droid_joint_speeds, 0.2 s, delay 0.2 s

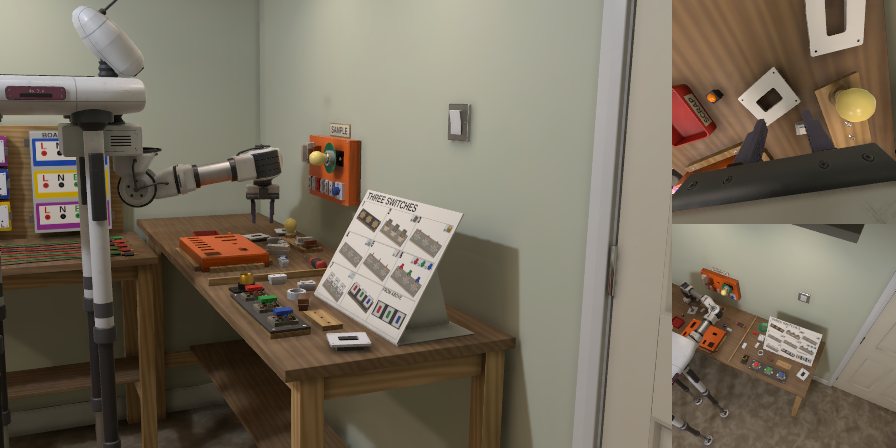R joints 14 100 -91 93 -80 89 1, 698 291 928, -1 -1 -100, 98 -22 -1, 49. Torso joints 613. Base. Camera -72 -2100 1348, 40 90 -17, 92 -40 1

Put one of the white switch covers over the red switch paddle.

[-0.60, -0.08, -0.09, -1.23, -0.05, 0.08, -0.62, 0.55, 0.000, 0.000, 0.000, 0.00]
